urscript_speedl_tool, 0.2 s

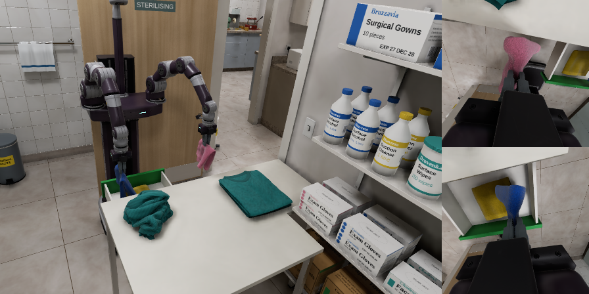R -419 923 1320, -1 100 1, -86 -1 -51, 7. L 1 835 1535, 0 100 1, -87 0 -50, 11. Base. Camera 1815, 5 48 87, 99 -10 0

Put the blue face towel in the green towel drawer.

speedl(in_tool([0.004, -0.021, 0.037, 0.00, 0.00, 0.00]), a=5) # right
rq_move(255) # right
speedl(in_tool([0.000, 0.000, 0.000, 0.00, 0.00, 0.00]), a=5) # left
rq_move(254) # left
set_base([0.000, 0.000, 0.00])
